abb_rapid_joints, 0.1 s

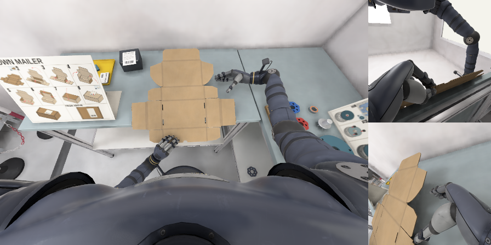R joints 35 27 -9 51 96 -81 -8, 590 -227 924, -34 87 -36, 94 32 -12, 96, tips 15 -12 123, 21 106 124, 4 106 125, -13 107 122, -28 104 102. L joints -10 14 -34 62 -13 88 -1, 314 29 820, 70 -71 8, 24 13 -96, 0, tips 16 -39 124, 21 -50 126, 7 -51 125, -13 -51 122, -28 -49 109. Torso joints 758. Base. Head -2 64. Camera 111 -3 1448, 44 -2 -90, -4 -100 0
T_ROB_R: MoveAbsJ [35.4,26.9,-8.9,50.8,96.2,-81.4,-7.9], vmax, fine, tool0;
T_ROB_R: g_MoveTo 96.0;
T_ROB_R: Set_thumb [14.7,-12.0,123.0];
T_ROB_R: Set_index [21.1,105.7,124.2];
T_ROB_R: Set_middle [4.0,106.4,125.3];
T_ROB_R: Set_ring [-12.5,106.7,121.6];
T_ROB_R: Set_little [-28.1,104.4,102.2];
T_ROB_L: MoveAbsJ [-9.9,13.8,-33.5,61.5,-12.5,87.7,-0.9], vmax, fine, tool0;
T_ROB_L: g_MoveTo 0.0;
T_ROB_L: Set_thumb [15.6,-38.7,124.1];
T_ROB_L: Set_index [21.4,-50.4,125.6];
T_ROB_L: Set_middle [6.5,-51.1,124.8];
T_ROB_L: Set_ring [-12.8,-50.9,121.5];
T_ROB_L: Set_little [-28.3,-48.8,109.1];
Set_torso [758.2];
Set_base [0.0,0.0,0.0];
Set_head [-2.4,64.1];

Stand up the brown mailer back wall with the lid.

T_ROB_R: MoveAbsJ [35.3,23.9,-9.7,51.5,95.5,-79.6,-3.9], vmax, fine, tool0;
T_ROB_R: Set_thumb [14.9,-12.0,123.0];
T_ROB_R: Set_index [21.1,105.6,124.3];
T_ROB_R: Set_middle [3.9,106.3,125.3];
T_ROB_R: Set_ring [-12.6,106.7,121.6];
T_ROB_R: Set_little [-28.2,104.3,102.2];
T_ROB_L: MoveAbsJ [-9.9,13.7,-33.6,61.6,-12.4,87.5,-0.6], vmax, fine, tool0;
T_ROB_L: Set_thumb [21.0,-77.1,101.9];
T_ROB_L: Set_index [19.0,-27.4,113.1];
T_ROB_L: Set_middle [4.6,-40.1,119.2];
T_ROB_L: Set_ring [-11.8,-45.8,119.3];
T_ROB_L: Set_little [-27.8,-47.8,108.8];
